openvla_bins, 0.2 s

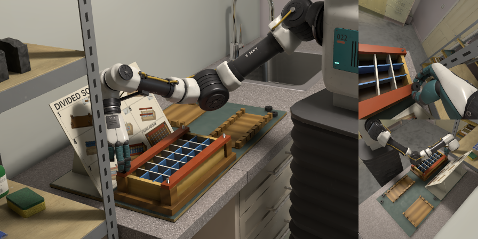R -152 121 1536, 6 92 39, 21 37 -90, 19, tips 14 27 124, 24 62 126, 6 61 126, -10 40 63, -21 40 57. Base. Camera 815, -6 -92 -39

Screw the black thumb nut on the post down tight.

128 127 128 133 198 158 12 129 128 128 128 128 128 128 128 128 128 128 127 128 128 128 128 128 128
